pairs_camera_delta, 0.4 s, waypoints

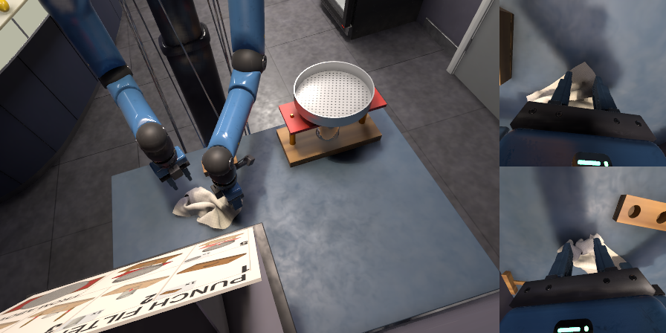R -214 43 949, 13 52 84, 81 -55 21, 40. L -50 103 949, 13 52 84, 50 70 -51, 40. Base. Camera 886, -13 -52 -84

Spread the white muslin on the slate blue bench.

R: position x=+0 y=+0 z=+0 | L: position x=+5 y=+15 z=+24 rotation rx=-0.2 ry=+0.0 rz=+0.1 | base forward=+0 left=+0 turn_left=+0.0
